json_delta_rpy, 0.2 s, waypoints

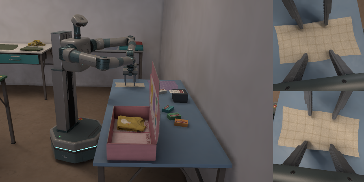R 571 27 31, -11 30 -95, 94 33 -1, 71. L 533 131 32, 10 -31 -95, -94 -33 1, 68. Base. Camera 1259 -2016 752, -27 90 -34, 95 30 3

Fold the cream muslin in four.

{"right": {"position": {"x": -0.4, "y": 0.2, "z": -5.2}, "rotation": {"roll": 0.1, "pitch": -0.1, "yaw": 0.1}}, "left": {"position": {"x": -0.3, "y": -0.2, "z": -6.6}, "rotation": {"roll": 0.0, "pitch": -0.1, "yaw": -0.1}}}
